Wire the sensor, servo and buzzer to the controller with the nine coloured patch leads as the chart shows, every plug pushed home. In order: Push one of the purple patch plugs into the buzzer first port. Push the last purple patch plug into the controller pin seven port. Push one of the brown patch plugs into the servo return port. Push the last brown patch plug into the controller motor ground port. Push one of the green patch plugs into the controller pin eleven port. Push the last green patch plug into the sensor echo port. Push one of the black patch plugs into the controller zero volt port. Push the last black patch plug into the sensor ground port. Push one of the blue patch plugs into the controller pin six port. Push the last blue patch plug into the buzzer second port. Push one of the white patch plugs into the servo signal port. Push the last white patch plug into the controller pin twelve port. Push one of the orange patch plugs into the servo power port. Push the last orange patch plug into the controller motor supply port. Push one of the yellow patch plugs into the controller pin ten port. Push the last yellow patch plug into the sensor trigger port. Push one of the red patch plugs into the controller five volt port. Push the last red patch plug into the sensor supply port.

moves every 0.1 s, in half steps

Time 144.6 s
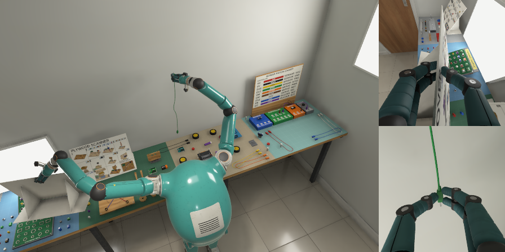C540 R462703625433512573426488434005t500485645i512508646m488508646e550752577 L258769473421560489486500599000t500505645i512489645m488493645e360760438

R578440505511498476500
R589450509510496478500
R599462511508496479500e528480474
R604476514508498485500
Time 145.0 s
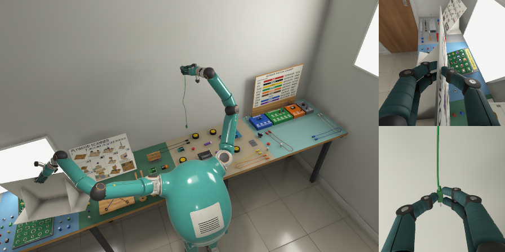C540 R478693626433518572427503431005t500485645i512508646m488508646e553747572 L258769473421560489486500599000t500505645i512490645m488494645e360760438

R604484514506500489500
R600492515
R593498513501500499500
R582500513
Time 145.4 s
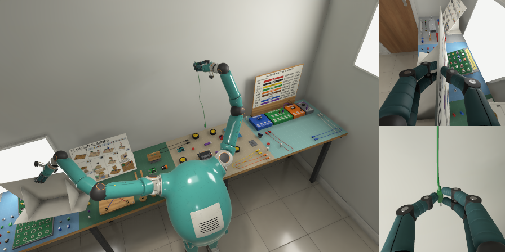C540 R502690629434520572428511431005t500485645i512508646m488508646e562748569 L258769473421560489486500599000t500505645i512490645m488494645e360760438

R576500512
R565500509
R558500510
R553498508e516496488
